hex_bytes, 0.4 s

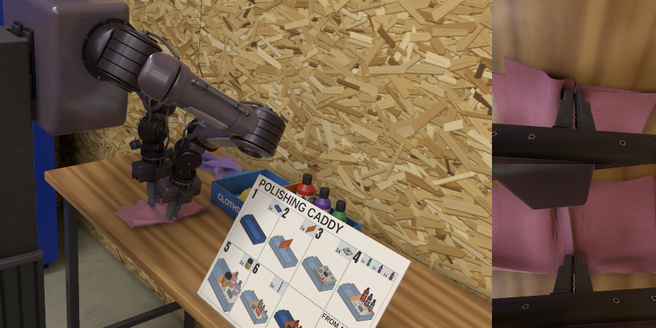R -131 828 1567, -18 95 23, 79 0 62, 2. L -189 828 1637, 4 100 -6, 78 1 62, 3. Base. Camera 846, 3 39 92, 100 -8 0

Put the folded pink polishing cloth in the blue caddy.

8167FD7B8800800800FA07FB8007C0800800800FCE800800800
